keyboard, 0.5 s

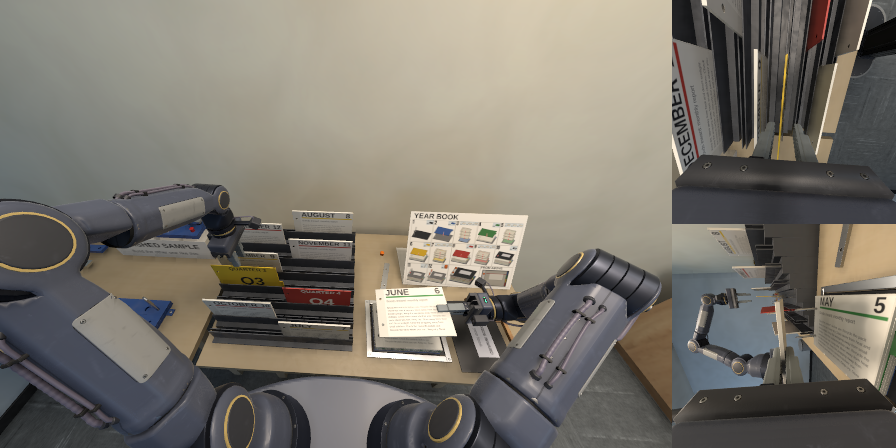R 314 654 298, -99 16 5, 16 99 3, 5. L -293 544 406, 0 100 -1, -6 -1 -100, 26. Base. Camera 1595, 0 70 71, 100 0 0

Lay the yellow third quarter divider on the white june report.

R> f16 k2 x5 L> a3 f21
